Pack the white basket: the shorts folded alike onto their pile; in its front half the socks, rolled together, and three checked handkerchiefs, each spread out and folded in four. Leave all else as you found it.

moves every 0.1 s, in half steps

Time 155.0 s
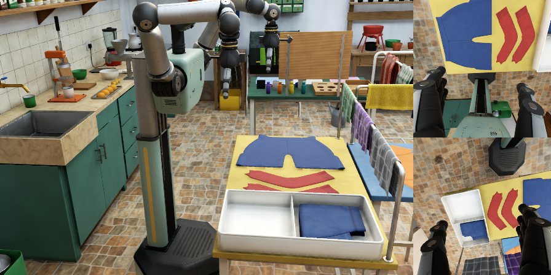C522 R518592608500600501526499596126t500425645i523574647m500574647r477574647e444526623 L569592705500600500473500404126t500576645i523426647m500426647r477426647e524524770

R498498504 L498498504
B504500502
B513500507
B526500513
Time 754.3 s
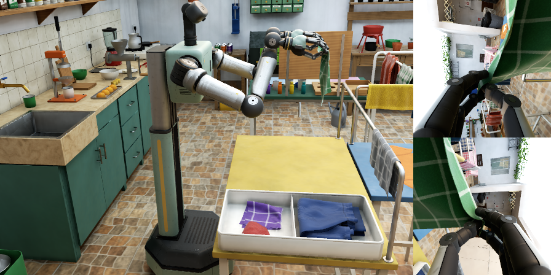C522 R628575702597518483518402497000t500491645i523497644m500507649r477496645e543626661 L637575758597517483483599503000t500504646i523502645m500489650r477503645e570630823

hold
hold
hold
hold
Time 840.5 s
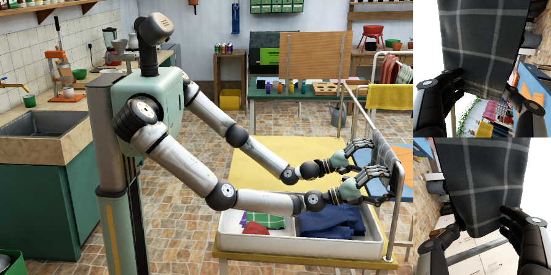C522 R639654533593466484466406505066t500458645i523541647m500541647r477540646e504654522 L648653588593466484534594494065t500542645i523459647m500459647r477459647e525654644

R496496501 L497498503
hold
hold
hold
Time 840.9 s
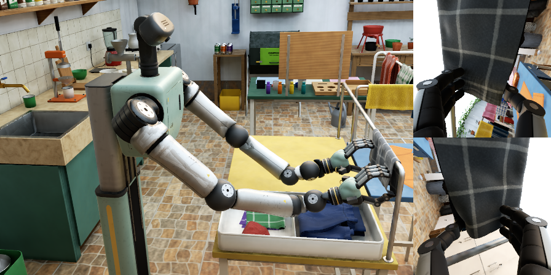C522 R639654533593466484466406505066t500458645i523541647m500541647r477540646e504654522 L648653588593466484534594494065t500542645i523459647m500459647r477459647e525654644

hold
hold
R496496501 L497496503
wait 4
R497496500
R497498500
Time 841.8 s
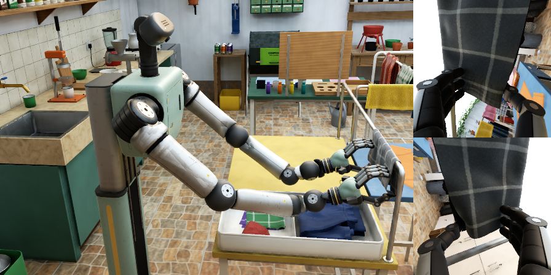C522 R639654533593466484466406505066t500458645i523541647m500541647r477540646e504654522 L648653588593466484534594494065t500542645i523459647m500459647r477459647e525654645

R497502500
R497506500
R496508501501500502500
R496508501500500503500
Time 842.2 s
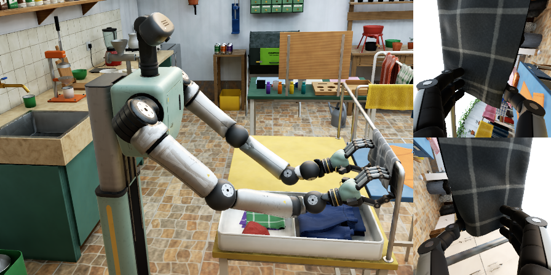C522 R639655533593466484466406505066t500458645i523541647m500541647r477540646e504654523 L648653588593466484534594494065t500542645i523459647m500459647r477459647e525654645

R497508500
R497508500
R496508501501500502500
R496508501501500504500
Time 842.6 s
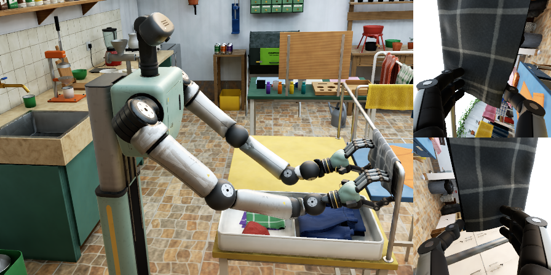C522 R639658533593468484468405505066t500458645i523541647m500541647r477540646e504654524 L648653588593466484534594494065t500542645i523459647m500459647r477459647e525654644

R494508499
R494506499501500502500
R496502501
hold
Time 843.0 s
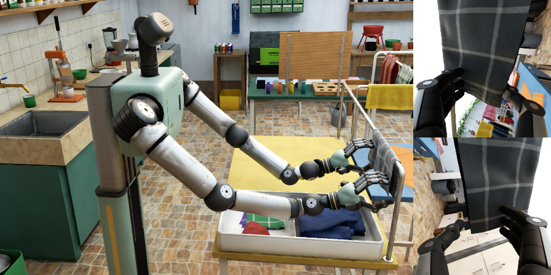C522 R638660533594470484470405505066t500458645i523541647m500541647r477540646e503655524 L647653588593466484534594494065t500542645i523459647m500459647r477459647e525654645

hold
hold
hold
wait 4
R496492501499500498500
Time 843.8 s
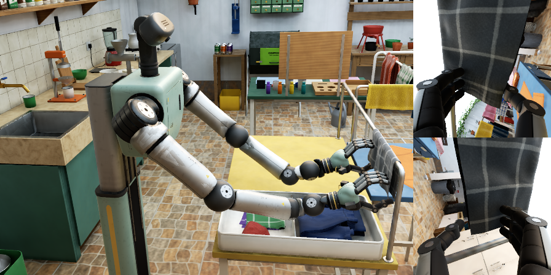C522 R638660533594470484470405505066t500458645i523541647m500541647r477540646e503655524 L647653588593466484534594494065t500542645i523459647m500459647r477459647e525654644

R496490501497500497500
R496488501498500494500
R496488501
R496488501499500496500
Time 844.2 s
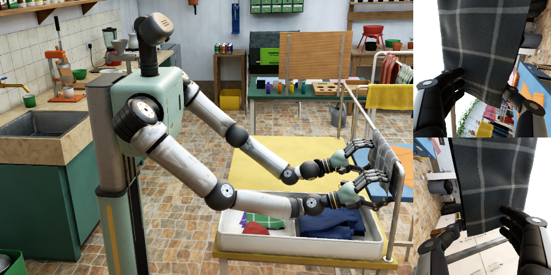C522 R638658533593467484467406506066t500458645i523541647m500541647r477540646e504655524 L648653588593466484534594494065t500542645i523459647m500459647r477459647e525654644

R497488500
R498488501
R497488500499500498500
R494488499
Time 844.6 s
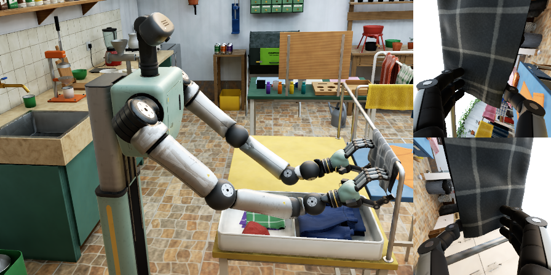C522 R638656533592465484466406507066t500458645i523541647m500541647r477540646e504654524 L648653588593466484534594494065t500542645i523459647m500459647r477459647e525654645

R493488501
hold
hold
hold
hold
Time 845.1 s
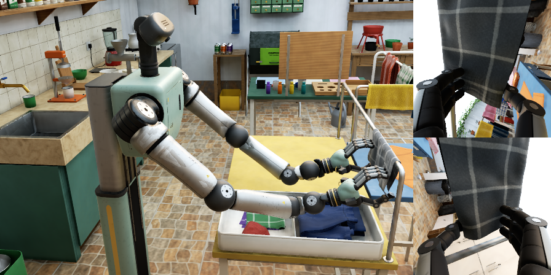C522 R638655533592465484465406507066t500458645i523541647m500541647r477540646e504654523 L648653588593466484534594494065t500542645i523459647m500459647r477459647e525654645

R497502500
R497508500503502500500
R496510501
R494510502501500504500
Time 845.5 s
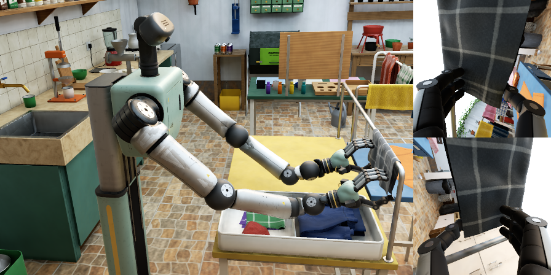C522 R638657534592466483466406506066t500458645i523541647m500541647r477540646e504655525 L648653588593466484534594494065t500542645i523459647m500459647r477459647e525654645

R494508499
R494506499501500504500
R496504501501500504500
hold
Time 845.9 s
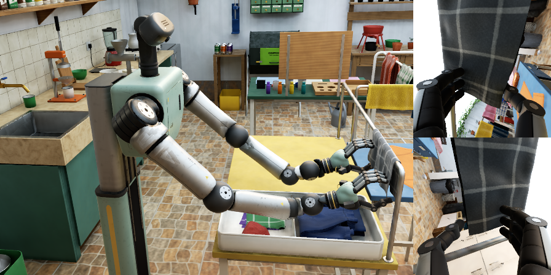C522 R637659533593469483469405505066t500458645i523541647m500541647r477540646e503655523 L647653588593466484534594494065t500542645i523459647m500459647r477459647e525654645

hold
hold
hold
hold
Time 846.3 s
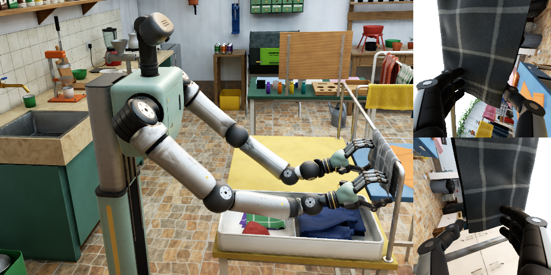C522 R637659533594469483469405505066t500458645i523541647m500541647r477540646e503656523 L648653588593466484534594494065t500542645i523459647m500459647r477459647e525654644

hold
hold
hold
hold
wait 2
